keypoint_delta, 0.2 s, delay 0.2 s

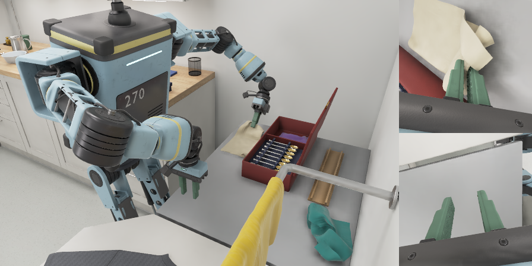R -47 649 738, 1 100 -1, -86 1 51, 34. L 242 703 1266, -34 76 -55, 39 65 66, 7. Base. Camera 750, -1 50 86, 100 2 0

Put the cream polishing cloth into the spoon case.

L500505500504507507496493493 B500500500
